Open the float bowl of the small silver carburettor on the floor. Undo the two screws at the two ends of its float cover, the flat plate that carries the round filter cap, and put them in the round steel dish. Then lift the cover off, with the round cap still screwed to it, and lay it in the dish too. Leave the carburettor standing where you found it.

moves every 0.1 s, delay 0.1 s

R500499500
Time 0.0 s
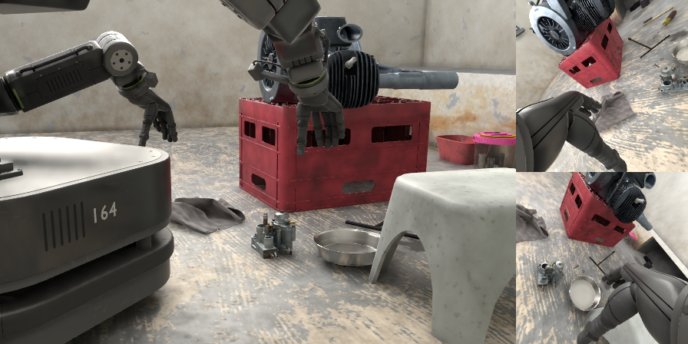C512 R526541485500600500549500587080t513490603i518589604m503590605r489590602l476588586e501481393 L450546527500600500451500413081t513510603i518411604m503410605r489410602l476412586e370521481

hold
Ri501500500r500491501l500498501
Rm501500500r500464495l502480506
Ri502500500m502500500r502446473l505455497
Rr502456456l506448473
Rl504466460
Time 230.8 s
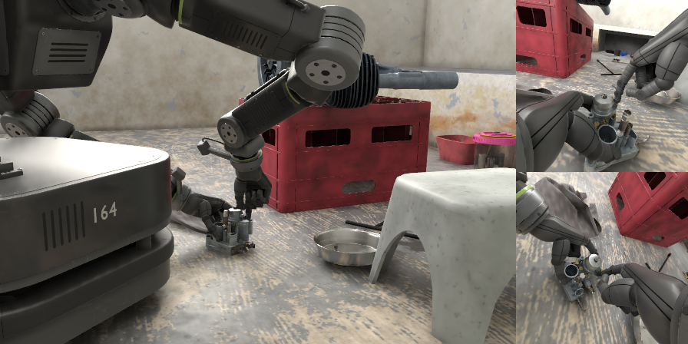C512 R496584516493596474527527592000t528565579i525592602m505533554r492531549l481532546e528500450 L486596529556567451434501425064t513496605i520420605m505419605r491464547l482465543e379536541

R525501506499442500500
R524500510499442500500
R522500515500442500500i499501500
R520499519500442500500i498501500
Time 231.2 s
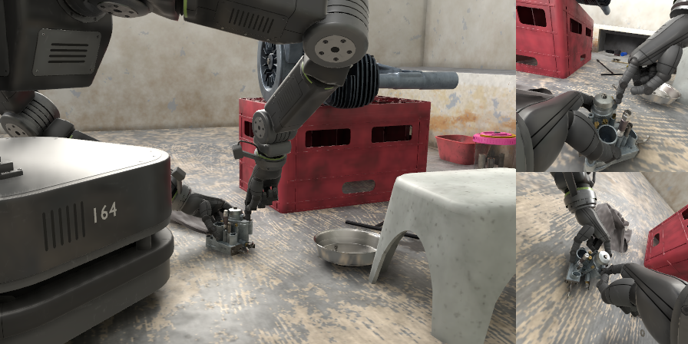C512 R505584518511596474463528589000t528565579i526593602m505533554r492531549l481532546e530492453 L486596529556567451434501425064t513496605i520420605m505419605r491464547l482465543e379536541

R516498523500442500500 Lt500467495
R512498525500442500500i497500500
R507499527500441500500i496499500
R503499527500441500500e484511542
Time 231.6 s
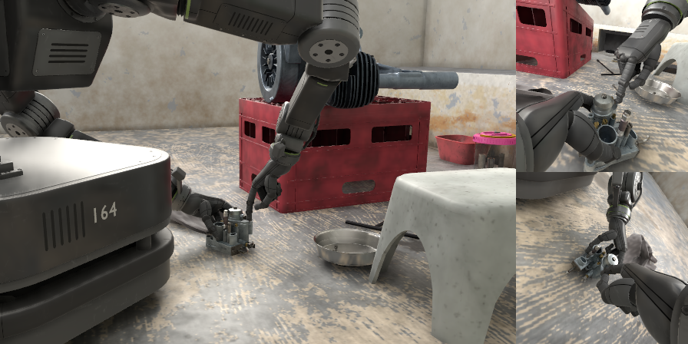C512 R511584525524596486415528546000t528565579i527594601m505533554r492531549l481532546e529492462 L486596529556567451434501425064t513496605i520419605m505419605r491464547l482465543e379536541

R498500527500442500500i496500500e481509544
R493500526500442499500i497499500e478508545
R489500524500442499500e476507544
R485500522500441499500i498498501e475505541
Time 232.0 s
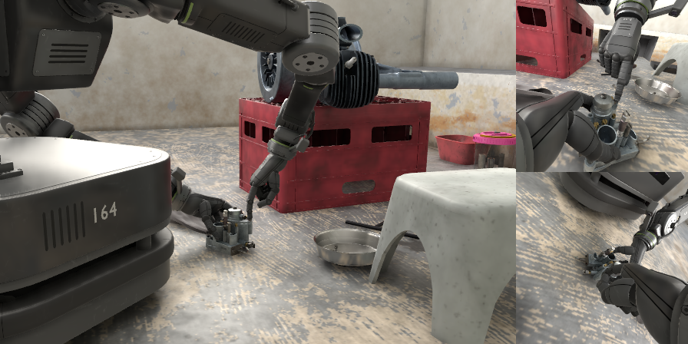C512 R510584535527596505405527482000t528565579i523594601m505533554r492531549l481532546e523496476 L486596529556567451434501425064t512496604i520419605m505419605r491464547l482465543e379537541

R482500520501441499500i499498501e477503536
R479500517501441499500i499498501e478498534
R482500512500453499500i500498501e481494529
R489500506500472499500
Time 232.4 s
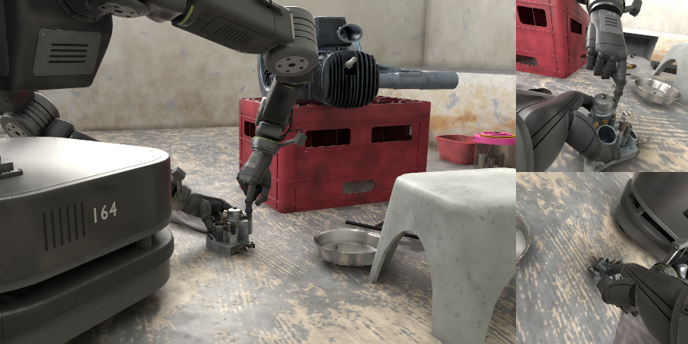C512 R504584541517596521438527426000t528565579i523593601m505533554r492531549l481532546e516497489 L486596529556567451434501425064t512495604i520419605m505419605r491464547l482465543e379537541

Ri500497501
R499500501i500496501
Ri501496502
hold
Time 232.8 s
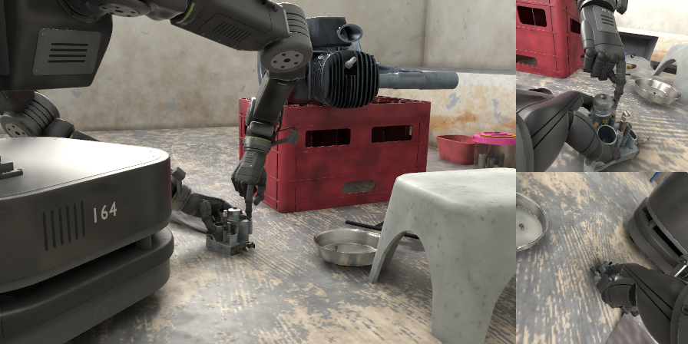C512 R502584542514596523451527417000t528565579i523594601m505533554r492531549l481532546e513495493 L486596529556567451434501425064t512495604i520419605m505419605r491464547l482465543e379536541

R502497500501504500500i501495502
R505492499501512500500i501496501
R512489494501530500500i501495501
R518490488501550500500e521494474
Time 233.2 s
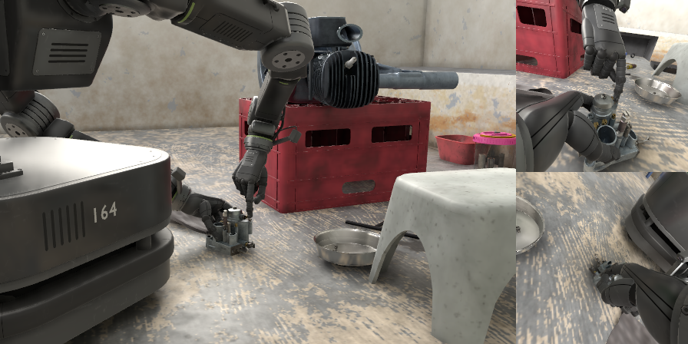C512 R503583542516596522445527421000t528565579i524591602m505533554r492531549l481532546e514495492 L486596529556567451434501425064t512495604i520420605m505419605r491464547l482465543e379536541

R521494480500566500500i500501500e526493463
R520497475500573500500i500503499e528492455
R515499470500575500500e528491448
R508499468501576500500e525489448
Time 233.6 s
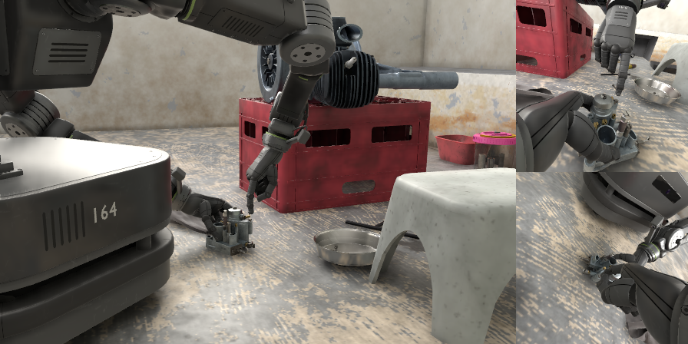C512 R510581535528596506406528480000t528565579i524591602m505533554r492531549l481532546e522492481 L486596529556567451434501425064t511495604i520419605m505419605r491464547l482465543e379536541

R500499468501574501500e521484450 Lt503467495
R494499470501571501500
R487500472501568501500e511490462
R482499475500565502500e507506457
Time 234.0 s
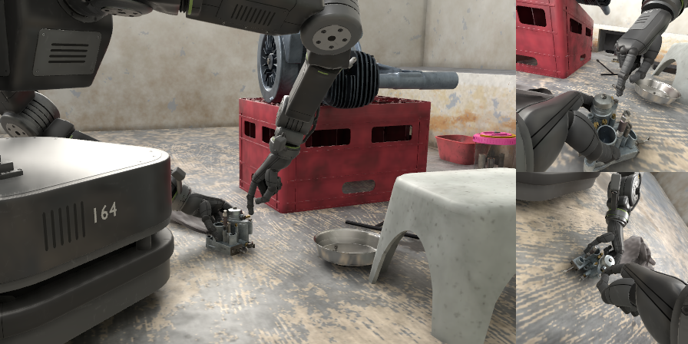C512 R510581524523596483424529558000t528565579i524592602m505533554r492531549l481532546e529487465 L486596529556567451434501425064t512495604i520419605m505419605r491464547l482465543e379536541

R477499479501565502500e502523454
R475499484501567501500e498530462
R473499490501570499500
R471500497501573499500
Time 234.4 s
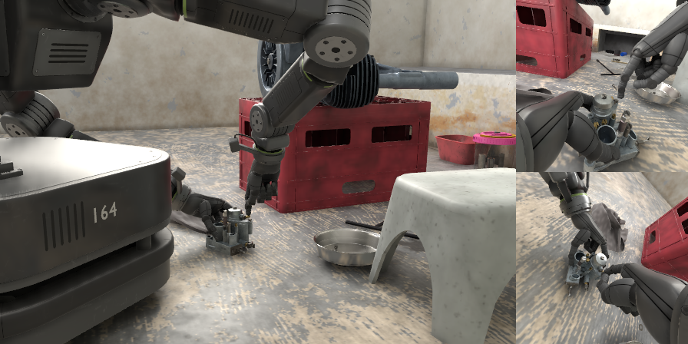C512 R502581516504596472485529595000t528565579i524592602m505533554r492531549l481532546e531491450 L486596529556567451434501425064t512495604i520419605m505419605r491464547l482465543e379536541

R469501502501574499500e489532514
R476503504502556499500e490525519
R486504503501532499500e493515516
R495506502
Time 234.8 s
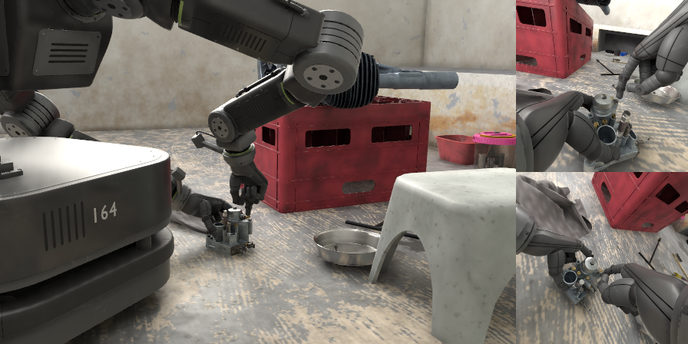C512 R492582517484596478555528579000t528565579i524592602m505533554r492531549l481532546e528501451 L486596529556567451434501425064t512495604i520420605m505419605r491464547l482465543e379536541

R499506501
hold
R500502501
R501500501
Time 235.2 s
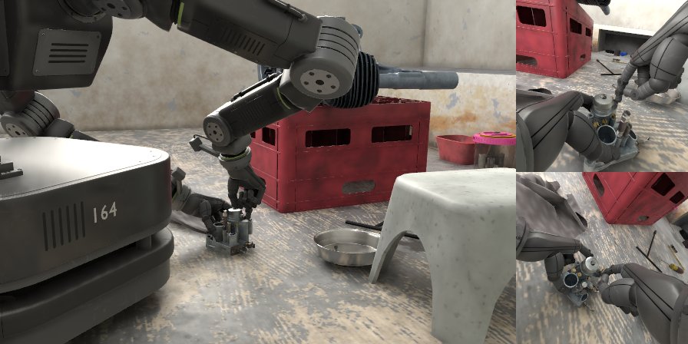C512 R492583517483596478560527575000t528565579i524592602m505533554r492531549l481532546e527503453 L486596529556567451434501425064t512495604i520420605m505419605r491464547l482465543e379536541

R501500502 Lt504467495i499513502
R501501501
hold
Ri500501500
R499501499
